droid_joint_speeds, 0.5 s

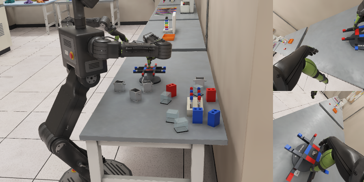R joints 83 29 -88 102 67 -57 26, 487 8 974, 2 -3 -100, 62 79 -1, 59, tips 15 -4 125, 16 96 126, 6 43 74, -10 41 66, -21 39 60. L joints 99 76 -91 132 66 -74 60, 422 276 1048, 0 0 -100, -100 0 0, 96, tips 15 12 123, 21 -106 124, 4 -106 125, -13 -107 122, -28 -104 102. Torso joints 446. Base. Camera -639 -1641 1606, 48 79 -38, 84 -54 -5

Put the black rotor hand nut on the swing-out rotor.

[-0.08, 0.46, 0.26, -0.24, 1.14, -0.14, -1.93, 0.75, 0.000, 0.030, -0.002, 0.000, -0.033, -0.002, 0.000, 0.000, -0.002, 0.000, 0.000, 0.000, 0.000, 0.001, -0.002, 0.00, 0.00, 0.00, 0.00, 0.00, 0.00, 0.00, 0.00, 0.000, 0.000, 0.000, 0.000, 0.000, 0.000, 0.000, 0.000, 0.000, 0.000, 0.000, 0.000, 0.000, 0.000, 0.000, 0.000, 0.000, 0.000, 0.000]
